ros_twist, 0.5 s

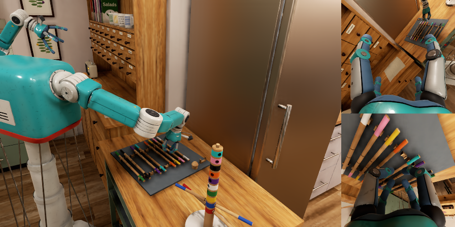R 346 -540 944, -4 27 -96, -88 44 16, 27, tips 0 -20 123, 20 0 123, 0 20 123, -20 0 123. L 360 146 1455, 43 -72 -55, -80 -59 14, 126, tips 0 73 123, 73 0 123, 0 -73 123, -73 0 123. Base. Camera -629 -966 1628, 84 36 -41, 40 -91 2

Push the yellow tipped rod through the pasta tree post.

right_twist: {linear: {x: 0.120, y: 0.041, z: -0.066}, angular: {x: 0.01, y: 0.09, z: -1.31}}
right_gripper: {position: 0.027}
right_thumb: {thumb_x: 0.000, thumb_y: 0.000, thumb_z: 0.000}
right_index: {index_x: 0.000, index_y: 0.000, index_z: 0.000}
right_middle: {middle_x: 0.000, middle_y: 0.000, middle_z: 0.000}
right_ring: {ring_x: 0.000, ring_y: 0.000, ring_z: 0.000}
left_twist: {linear: {x: 0.001, y: 0.000, z: 0.000}, angular: {x: 0.00, y: 0.00, z: 0.00}}
left_gripper: {position: 0.126}
left_thumb: {thumb_x: 0.000, thumb_y: 0.000, thumb_z: 0.000}
left_index: {index_x: 0.000, index_y: 0.000, index_z: 0.000}
left_middle: {middle_x: 0.000, middle_y: 0.000, middle_z: 0.000}
left_ring: {ring_x: 0.000, ring_y: 0.000, ring_z: 0.000}
cmd_vel: {linear: {x: 0.000, y: 0.000}, angular: {z: 0.000}}
